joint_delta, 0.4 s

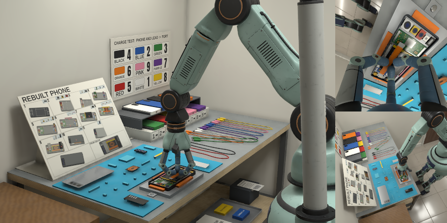R joints -2 28 118 0 30 2, 401 18 27, -6 0 -100, 100 0 -6, 11, tips 0 -14 132, 11 7 132, -11 7 132. Torso joints 290. Base. Camera -320 1192 614, 53 -81 -26, -84 -55 1

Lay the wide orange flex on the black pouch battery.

R501503500495504504499t500500500i499499499m501499499 B500500500
